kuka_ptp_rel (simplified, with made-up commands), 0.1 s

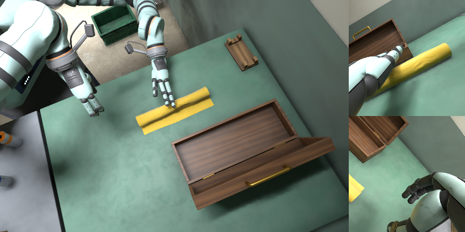R joints 154 51 -93 109 -127 137 -99, 486 -80 167, 0 0 -100, 63 -78 0, 44, tips 12 11 105, 18 67 105, 3 68 105. L joints 65 51 -30 111 87 -59 35, 588 42 3, 3 -51 -86, -69 61 -39, 23, tips 47 -87 62, 23 -120 82, 4 -126 89. Torso joints 72. Base. Camera 796 -227 700, -19 28 -94, 95 31 -10

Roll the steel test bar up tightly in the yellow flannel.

R: GRIP(43.5)
L: PTP_REL {A1 -0.22, A2 0.23, A3 0.13, A4 0.22, A5 0.13, A6 0.05, A7 -0.06}
L: GRIP(23.5)
L: SET_thumb({thumb_x -1.0, thumb_y 0.3, thumb_z 0.1})
